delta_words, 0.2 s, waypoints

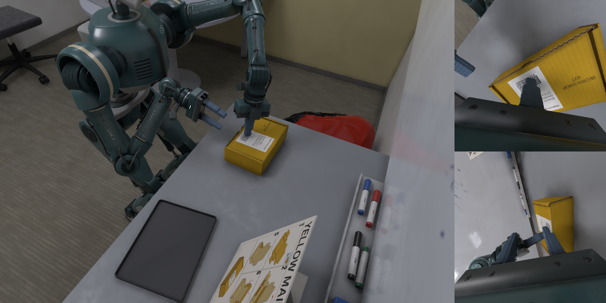R -6 646 762, 83 26 -49, -22 97 14, 50. L 88 705 771, -9 99 -15, 96 12 24, 0. Base. Camera 1531, 2 72 69, 100 -3 0

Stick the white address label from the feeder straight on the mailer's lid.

R right 1 L right 2 up 29 away 4 tipaway 0 open 40 B500500500
